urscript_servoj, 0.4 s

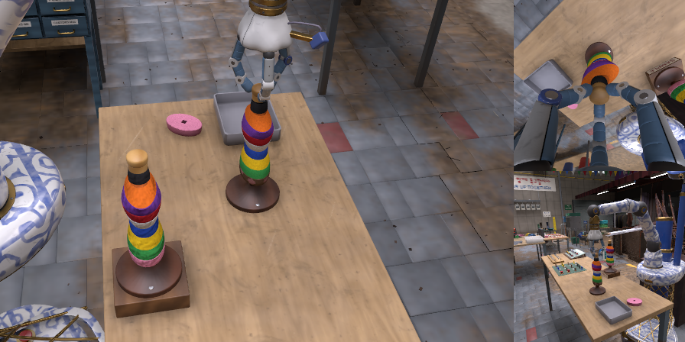R joints 7 31 -22 69 11 83 147, 547 -180 1058, -1 1 -100, -100 -9 1, 23, tips 0 -19 145, 17 9 146, -17 10 146. Torso joints 484. Base. Camera 46 -844 1610, 45 59 -67, 82 -56 6
servoj([0.1214, 0.5330, -0.3813, 1.2068, 0.1951, 1.4481, 2.5732])
rq_move(214)
set_thumb([0.000, -0.019, 0.145])
set_index([0.017, 0.009, 0.146])
set_middle([-0.017, 0.010, 0.146])
set_torso([0.484])
set_base([0.000, 0.000, 0.0000])

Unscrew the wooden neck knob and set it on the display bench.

servoj([0.2101, 0.5153, -0.2352, 1.2025, 0.1207, 1.4445, 1.8259])
rq_move(240)
set_thumb([0.000, -0.008, 0.140])
set_index([0.000, 0.000, 0.137])
set_middle([0.000, 0.000, 0.137])
